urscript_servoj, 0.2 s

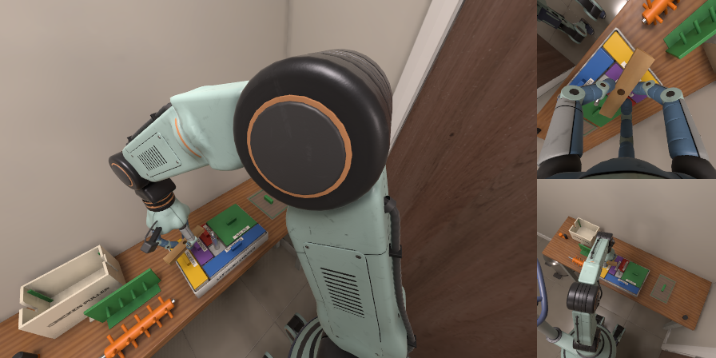R joints -16 7 105 -2 61 1, 399 117 175, -4 1 -100, 96 27 -3, 26, tips 0 -26 147, 15 10 145, -17 10 145. Torso joints 238. Base. Head -45 40. Camera 34 150 635, 54 -54 -65, -71 -70 0
servoj([-0.2764, 0.1212, 1.8266, -0.0276, 1.0696, 0.0091])
rq_move(208)
set_thumb([0.000, -0.026, 0.147])
set_index([0.015, 0.010, 0.145])
set_middle([-0.017, 0.010, 0.145])
set_torso([0.238])
set_base([0.000, 0.000, 0.0000])
set_head([-0.7927, 0.7038])

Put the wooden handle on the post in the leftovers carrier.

servoj([-0.1676, 0.0987, 1.8679, -0.0153, 1.0498, 0.0683])
rq_move(235)
set_thumb([0.000, -0.020, 0.145])
set_index([0.013, 0.004, 0.145])
set_middle([-0.017, 0.006, 0.145])
set_base([0.000, 0.000, 0.0001])
